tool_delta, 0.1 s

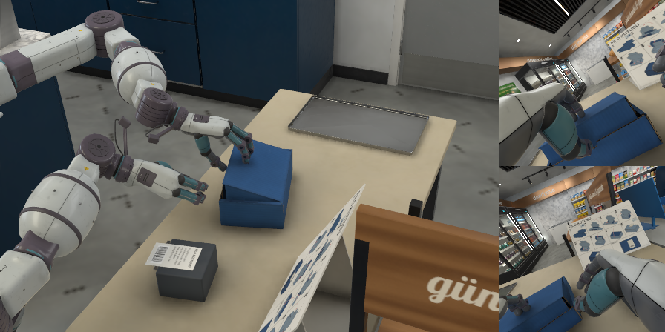R -173 924 1256, 59 62 52, 66 0 -75, 16, tips 22 40 154, 30 76 155, 6 76 154. L -86 966 1420, 46 89 -6, -88 46 11, 51, tips 21 -22 153, 29 -93 155, 6 -95 154. Base. Camera 1084, -3 57 82, 100 4 0

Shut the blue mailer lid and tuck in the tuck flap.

R500500500500500500501t500500500m500500500 L500508502480500500501t500501500i500500500m500500500 B500500500
